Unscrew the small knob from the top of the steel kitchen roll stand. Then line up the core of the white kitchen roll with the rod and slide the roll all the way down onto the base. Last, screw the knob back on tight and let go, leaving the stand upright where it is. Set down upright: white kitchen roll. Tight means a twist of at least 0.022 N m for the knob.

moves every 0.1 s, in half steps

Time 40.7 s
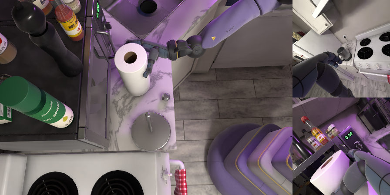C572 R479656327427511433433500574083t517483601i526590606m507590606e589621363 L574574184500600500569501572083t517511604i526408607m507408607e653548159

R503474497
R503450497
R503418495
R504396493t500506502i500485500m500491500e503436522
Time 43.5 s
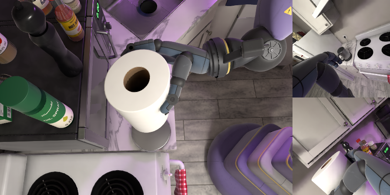C572 R493583280430510429429500570083t517487602i526585607m507585607e573549351 L574574184499600500569501572083t517511604i526408607m507408607e653548159

R508518508498500509500
R507530511498500509500
R506546507497500505500
R506560500
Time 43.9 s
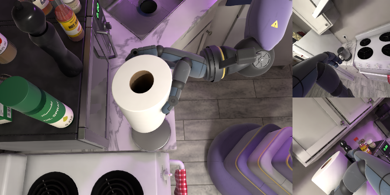C572 R493592282430505429429498570083t517487602i526585607m507585607e569554352 L574574184499600500569501572083t517511604i526408607m507408607e653548159

R506576499
R504590501
R506600500
R506606500
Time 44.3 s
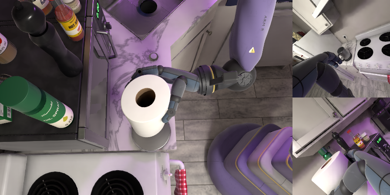C572 R493609282430505429429498570083t517487602i526585607m507585607e559566350 L574574184499600500569501572083t517511604i526408607m507408607e653548159

R506608500
R506606500
R506606500
R506602500
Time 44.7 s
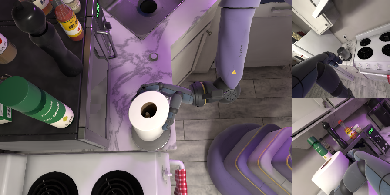C572 R493636282430505429429498570083t517487602i526585607m507585607e551584346 L574574184499600500569501572083t517511604i526408607m507408607e653548159

R504590501
R504572501
R504548501
R504528501
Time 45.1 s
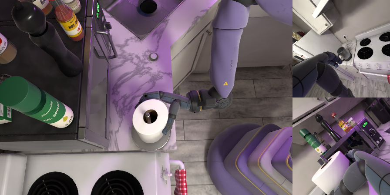C572 R493650282430505429429498570083t517487602i526585607m507585607e549598344 L574574184500600500569501572083t517511604i526408607m507408607e653548159

R504510501
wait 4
R502494500
hold
hold
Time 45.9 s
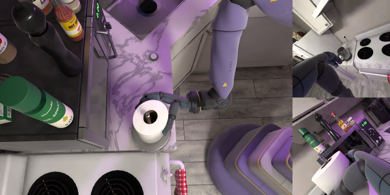C572 R493651282430505429429498570083t517487602i526585607m507585607e548599343 L574574184500600500569501572083t517511604i526408607m507408607e653548159

hold
R502498501
R502502501
R504506499
R504506499
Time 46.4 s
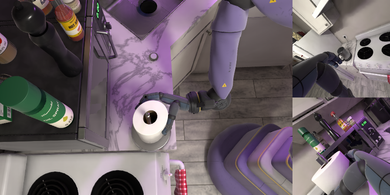C572 R493653282430505429429498570083t517487602i526585607m507585607e548600343 L574574184500600500569501572083t517511604i526408607m507408607e653548159

R504506499
R504506501
R504494501t498506502
R504494499
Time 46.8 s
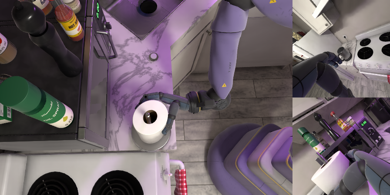C572 R493653282430505429429498570083t518487602i526585607m507585607e548600343 L574574184499600500569501572083t517511604i526408607m507408607e653548159

hold
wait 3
Rt499503500i500493500m500496500
Rt500499500i500499500m500499500
Rt500497498i500502500m500502500
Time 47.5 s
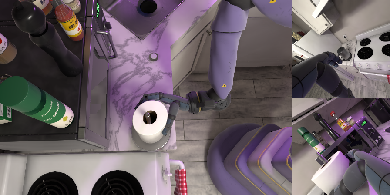C572 R493653282430505429429498570083t517485602i526587607m507587607e548600343 L574574184500600500569501572083t517511604i526408607m507408607e653548159

Rt499496498i500504500m500504500
Rt499494497i500515494m500512495
Rt500486490i500525485m500525485
Rt499486488m500521487
